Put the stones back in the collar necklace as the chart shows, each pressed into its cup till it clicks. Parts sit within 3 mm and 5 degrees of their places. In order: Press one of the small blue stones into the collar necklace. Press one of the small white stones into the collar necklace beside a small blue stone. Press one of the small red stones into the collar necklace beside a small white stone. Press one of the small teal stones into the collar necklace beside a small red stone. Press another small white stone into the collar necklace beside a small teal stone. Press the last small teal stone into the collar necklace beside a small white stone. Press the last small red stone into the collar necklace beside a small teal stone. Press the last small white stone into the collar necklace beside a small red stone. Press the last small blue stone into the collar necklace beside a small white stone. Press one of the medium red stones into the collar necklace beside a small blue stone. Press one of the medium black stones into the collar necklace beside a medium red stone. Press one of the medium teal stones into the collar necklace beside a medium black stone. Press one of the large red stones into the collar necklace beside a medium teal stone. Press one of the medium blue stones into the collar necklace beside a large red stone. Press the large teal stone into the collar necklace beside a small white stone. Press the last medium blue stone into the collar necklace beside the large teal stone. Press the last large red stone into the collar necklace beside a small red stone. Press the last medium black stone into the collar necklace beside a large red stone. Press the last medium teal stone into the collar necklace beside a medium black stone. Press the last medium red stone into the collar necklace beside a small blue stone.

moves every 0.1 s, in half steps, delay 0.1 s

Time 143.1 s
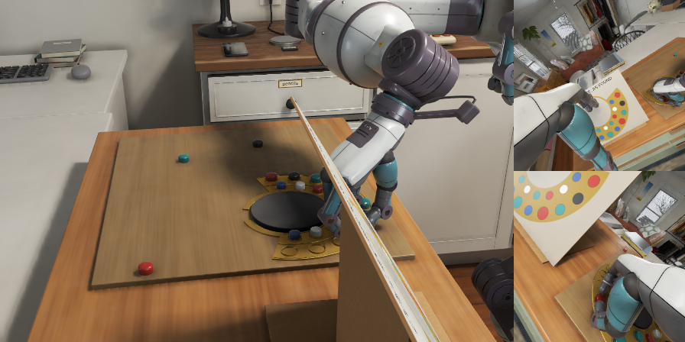C525 R536617447500600500411500455009t523536633i527575636m509556579e533560572 L574540383500600500599500512119t521514652i530370654m506370654e673566355

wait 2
R499500502t501509497i501492496
R499496502t500500499i500499500
R499486502t500499500i500501500
R499472504
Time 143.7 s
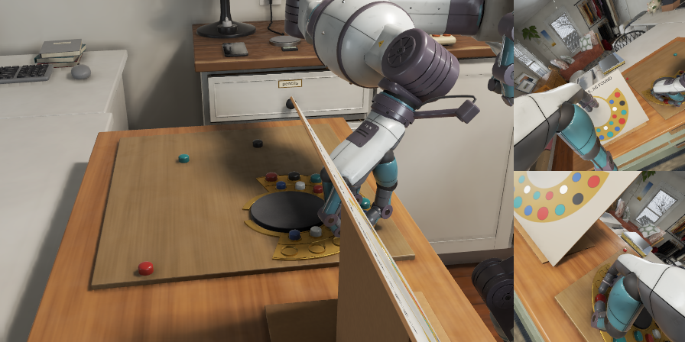C525 R536616447500600500411500455009t523536633i526575637m509556579e533560572 L574540383500600500599500512119t521514652i530370654m506370654e673566355

R492464523500502500500t500498500i500502499
R482464547t500496500i499506499m500499506
R468474576500502500500t501494500i499509499m500500507e501484583
R461488595500502500500t501495500i499508500m500500507e503494600
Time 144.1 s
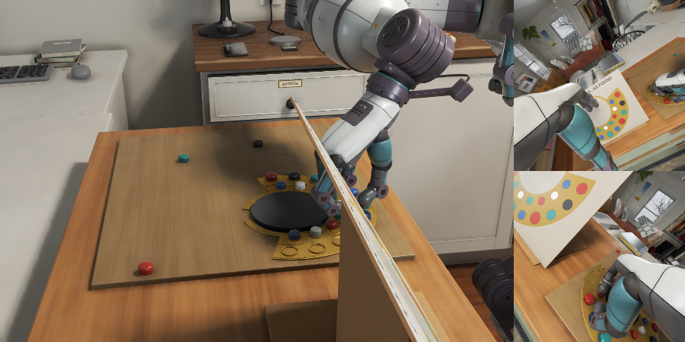C525 R534610453500600500410500456013t523533633i526579636m509555582e533557577 L574540383500600500599500512119t521514652i530370654m506370654e673567355

R458496605500504500500t501498500m500500507e508498614
R458500607t500501500i500502500m500499506e513508609
R456496604500504500500m500499505e519502608
R460502605e524508607
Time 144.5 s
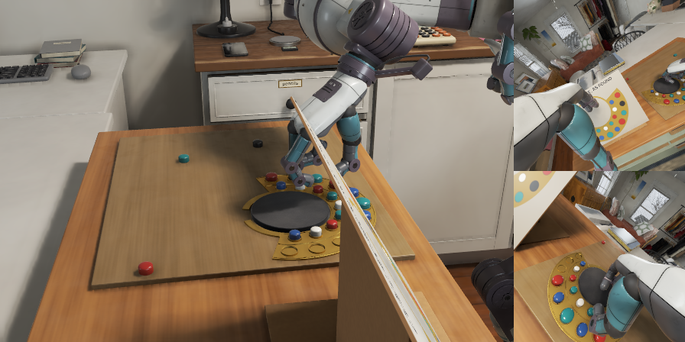C525 R525609474499600500409499458019t524531633i525585636m509555591e534557598 L574540384499600500599501512119t521514652i530370654m506370654e673567355

R459500603501504498500e528508608
R458500605e533504604
R458500605e538506601
R458500605500504500500e542506600
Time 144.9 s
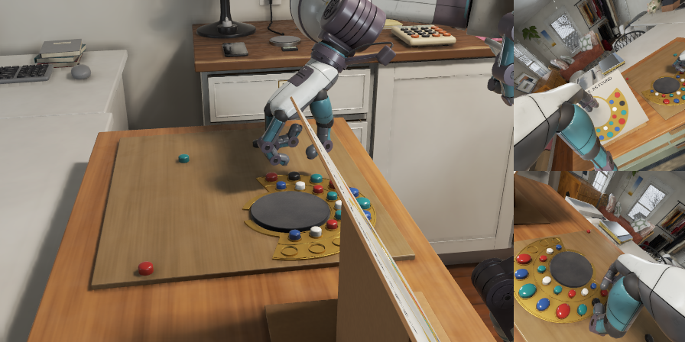C525 R517609495500600500409500459018t524531633i525586635m509555592e540558620 L574540384499600500599500512119t521514652i530370654m506370654e673567355

R458502605m500500501e546508595
R459500603500504500500e549504591
R457500602
R459500603500504500500
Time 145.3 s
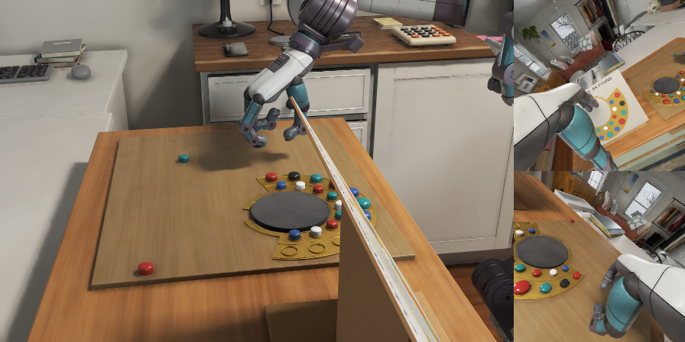C525 R509609516500600499408500461018t524531633i525586635m509555593e549559639 L574540384499600500599500512119t521514652i530370654m506370654e673567355

R464504590
R471508571e538506551
R483516541
R494522517502502501500
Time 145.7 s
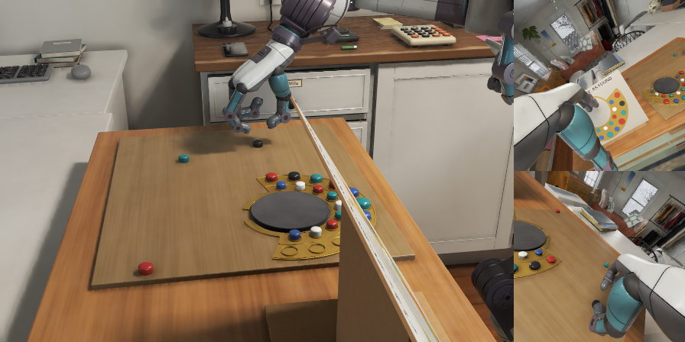C525 R502610533500600499407500463018t524531633i525586635m509555593e558562653 L574540384500600500599500512119t521514652i530370654m506370654e673567355

R499518502
R501512498
R499506498500500500500
R500502500
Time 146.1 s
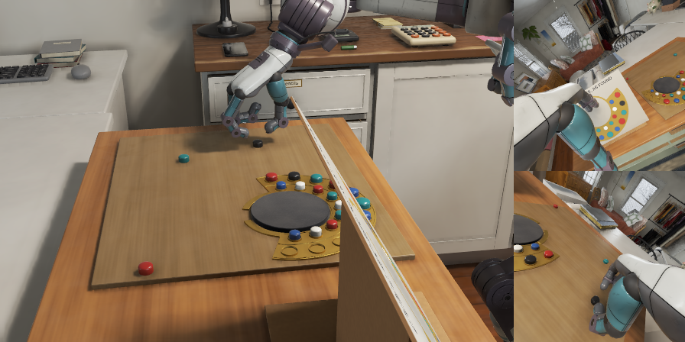C525 R502613534500600500407500463018t524531633i525586635m509555593e559563655 L574540383500600500599500512119t521514652i530370654m506370654e673567355

R500500500
hold
hold
R499512496t500503500i500496500
R498522493t500505500i500495500
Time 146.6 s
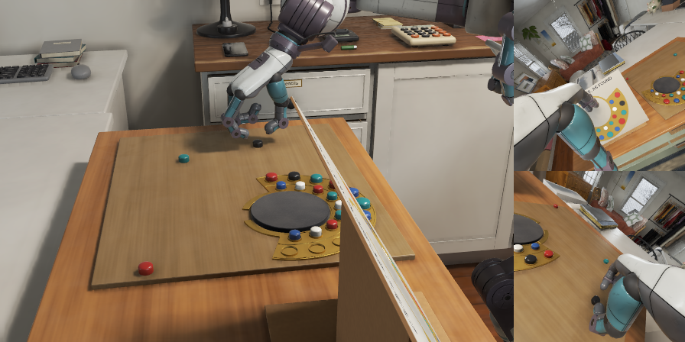C525 R502613534500600500407500463018t524531633i525585635m509555593e559563655 L574540383500600500599500512119t521514652i530370654m506370654e673567355

R497524495i500495500
R498516499i500495500
R500508500i501495500
Rt500501500i501495500
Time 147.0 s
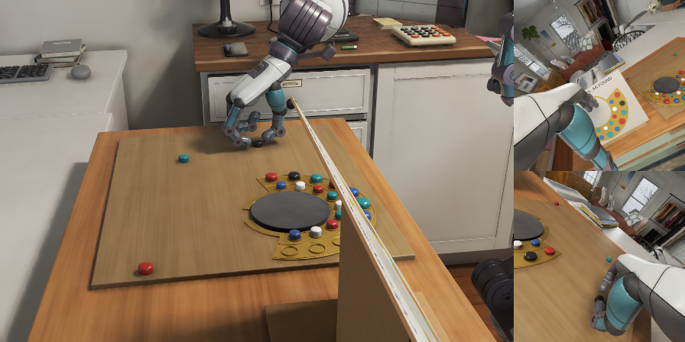C525 R501617533500600500407500463010t524536633i526579636m509555593e558565654 L574540383500600500599500512119t521514652i530370654m506370654e673567355

Rt500502500i501495500
Rt500503500i500495500
Rt500503500i500495500
Rt500504500i500495500
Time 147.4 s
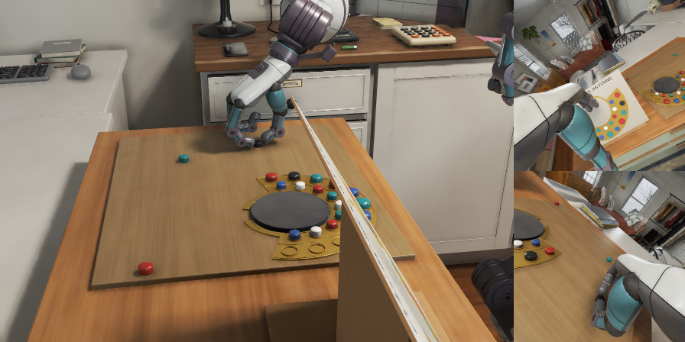C525 R501617533500600500407500463005t524538633i527573636m509555593e558566654 L574540383500600500599500512119t521514652i530370654m506370654e673567355

Rt500500499i500499499
R500500500t501503498i501497498m500500498
R500492500t501505497i501495496m500499496
R501480496
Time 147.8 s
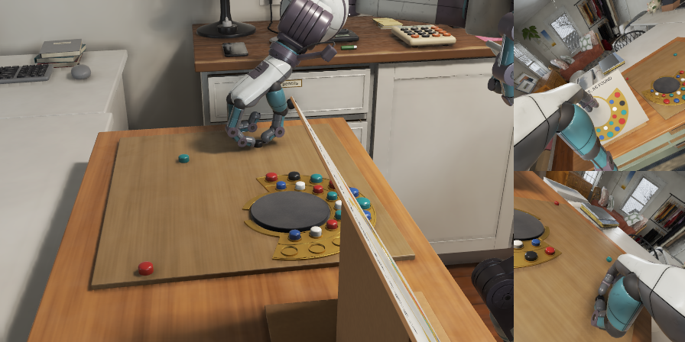C525 R501617533500600500407500463005t524538633i527572636m509555592e558566654 L574540384500600500599500512119t521514652i530370654m506370654e673567355

R508470477500504500500t500506498i501494497m500500496e486478482
R515466450500506500500i501494498m500500496e469476459
R525474420500508500500m500500496e452476430
R531488398500510500500m500500496e441486408
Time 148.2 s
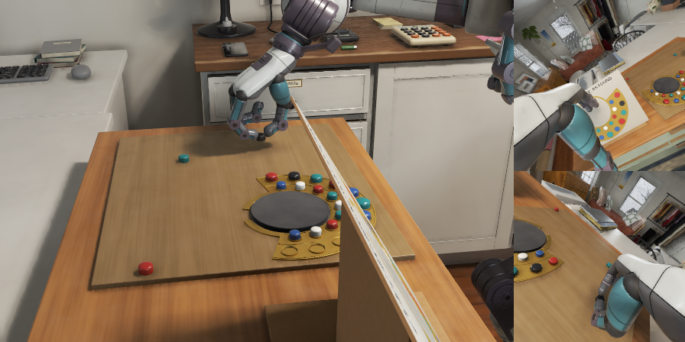C525 R503611527500600499406499466004t524538634i527572636m509554587e556562650 L574540384500600500599500512119t521514652i530370654m506370654e673566355

R533496389502512501500e437486393
R535500387502512501500m500500496e440488387
R535498389500512500500e447490385
R535500389500512500500m500500496e453494380
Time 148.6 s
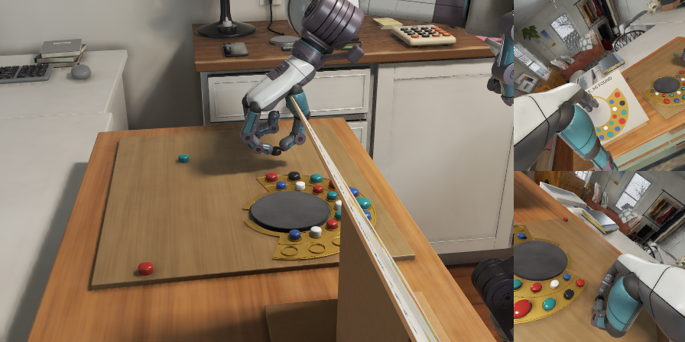C525 R510611505500600500404500474004t524538634i527572636m509554582e544560631 L574540383500600500599500512119t521514652i530370654m506370654e673566355

R533500389500512500500e458492373
R533500389500512500500m500501498e465492371
R535500389500512500500e473490373
R535500389499512502500e480494371
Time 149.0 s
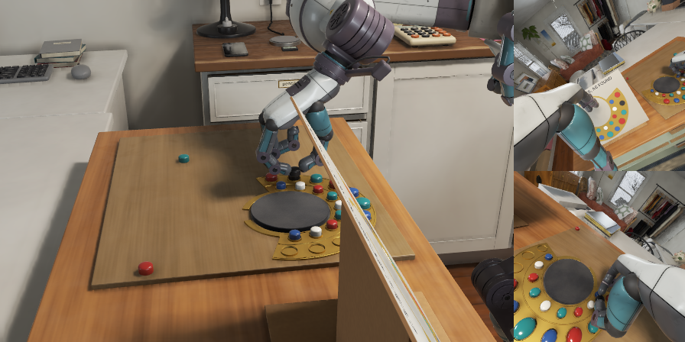C525 R517610482500600500402500482005t524538634i527572636m509555579e536558606 L574540383500600500599500512119t521514652i530370654m506370654e673566355

R535500389499512502500e487496368
R535502389500510500500e493496374
R535500389500510500500e501496370
R534500393499512502500e507494378
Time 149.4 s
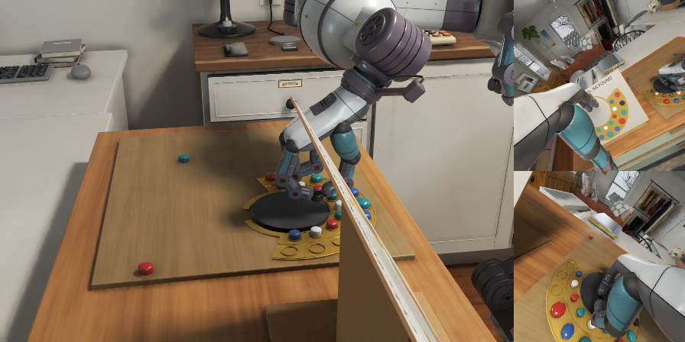C525 R524611460501600500400501490005t524538634i527572636m509555579e533557580 L574540384500600500599500512119t521514652i530370654m506370654e673566355

R530502407499510502500
R523502426499508502500
R514512456
R505518481
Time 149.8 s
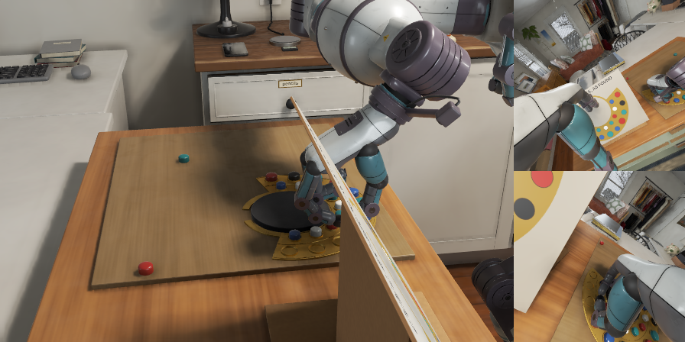C525 R530611443500600500400500497005t524538634i527572636m509555579e535557558 L574540383500600500599500512119t521514652i530370654m506370654e673566355

R499518498
R500510500
R500504500
hold
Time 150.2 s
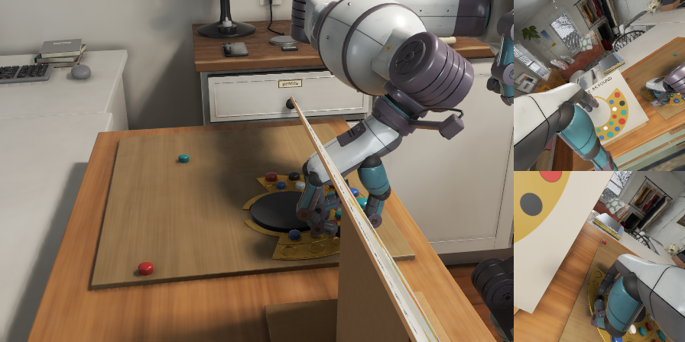C525 R530614441500600500400500497005t524538634i527572636m509555579e535559556 L574540384500600500599500512119t521514652i530370654m506370654e673566355

hold
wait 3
R499502498t501510496i502491495m500500501
R497506497t502515494i503486492
R497512497t502517493i503485491
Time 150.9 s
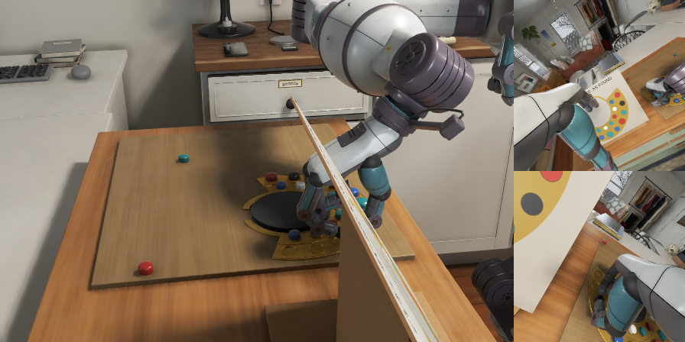C525 R530614441500600500400500497005t524538634i527572636m509555579e535559556 L574540384500600500599500512119t521514652i530370654m506370654e673567355

R498514499t502517492i503484490m500501500
R500520500m500501499e500502500
R500522500
R500526500
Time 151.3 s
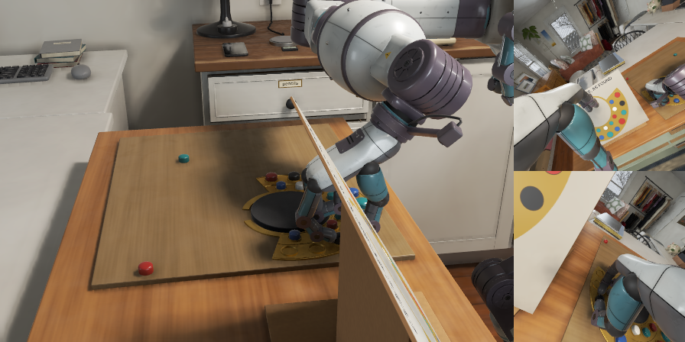C525 R529616441500600500400499497005t524539634i529572636m509556579e535560555 L574540384500600500599500512119t521514652i530370654m506370654e673566355

R500528500
R501516498
R501504498
R501502498
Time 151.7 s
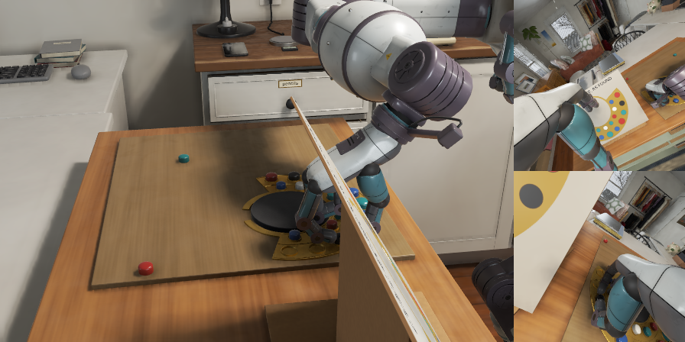C525 R529617441499600499400499497005t524539633i529572635m509556579e535560555 L575540384500600500599500512119t521514652i530370654m506370654e673567355

hold
R500502500
hold
hold
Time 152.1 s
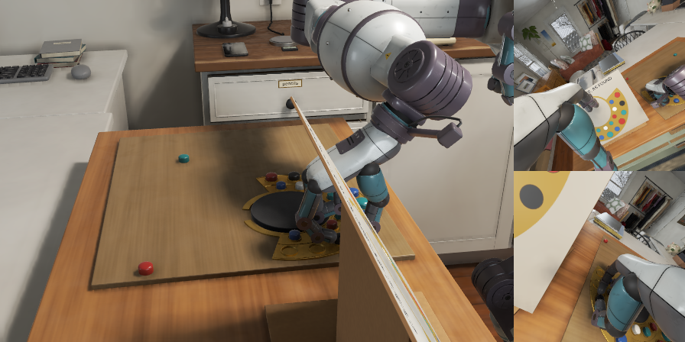C525 R529616441500600500400500497005t523539633i529572636m509556579e535560555 L574540384500600500599500512119t521514652i530370654m506370654e673566355

R501500498t501509497i500491496
R501496498t500500499i500499500
R501486498t500499500i500501500
R497472503
R482464522500502500500t500498500i500502500
R466464545t501496500i499507500m500499506e494476548
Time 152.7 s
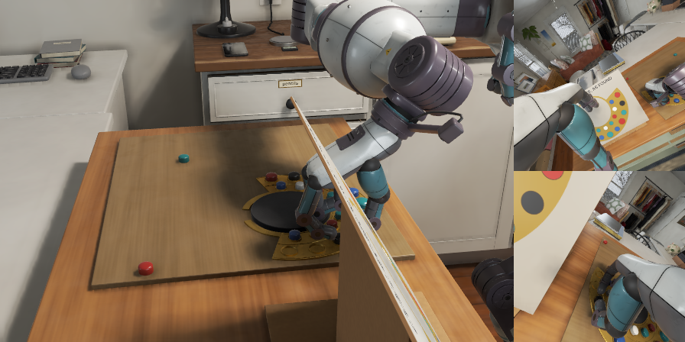C525 R529614441500600500400500497005t523538633i529572636m509556579e535559555 L574540383500600500599500512119t521514652i530370654m506370654e673566355

R445476568500502500500t501494500i498510500m500500507e491480574
R430488585500502500500t501492501i497511499m500500507e490494586
R424498594501504498500t500495500m500500507e491504597
R424500594t500498500i498503500m500499506e496504596
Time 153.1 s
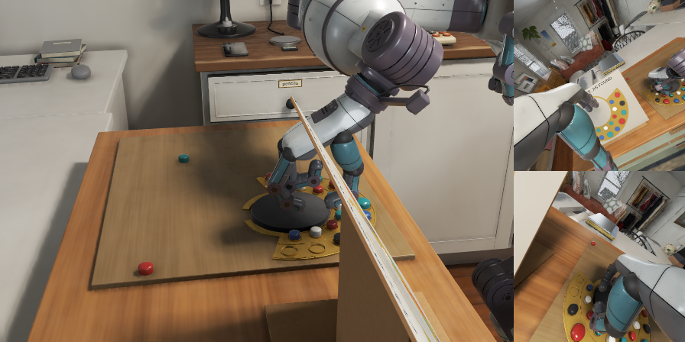C525 R520609453499600500400499499016t524532633i527582636m509556585e533556568 L574540383499600500599501512119t521514652i530370654m506370654e673567355

R424498592500504500500t500501500i499501500m500499505e501500593
R428500593t500501500e504506590
R428500595500504500500m500500502e506504586
R426500594e510506589
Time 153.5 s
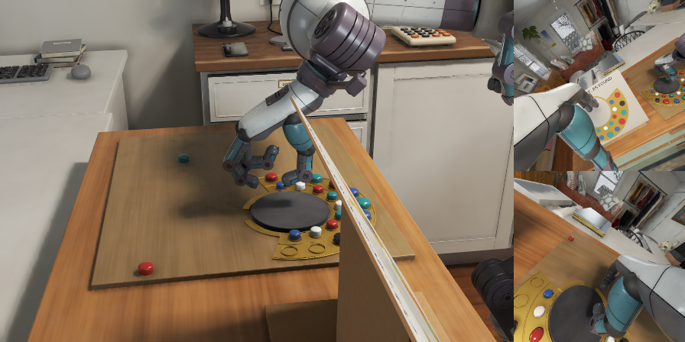C525 R505609472500600500400500501019t524531634i526585635m509554592e533556587 L574540383499600500599501512119t521514652i530370654m506370654e673567355

R424500594500504500500e512506582
R424498592e515504578
R424500592500504500500e516502572
R424500592e517504569
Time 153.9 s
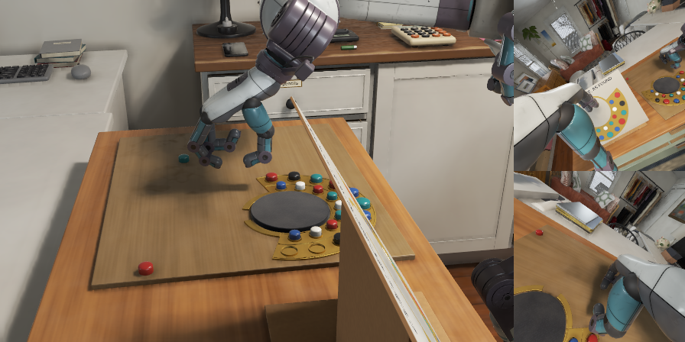C525 R490609491500600500400500503019t524531633i526585635m509555593e535558604 L574540384500600500599500512119t521514652i530370654m506370654e673567355

R426502594499504502500e519508569
R428502593e519510563
R436504580e517506552
R451508562500502500500
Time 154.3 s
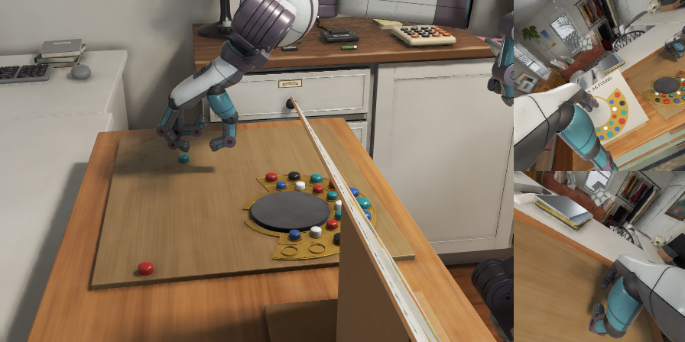C525 R474609509500600500400500505019t524531633i526585635m509555593e539559618 L574540383500600500599500512119t521514652i530370654m506370654e673567355

R470514536
R488520513
R498518501
R500512500
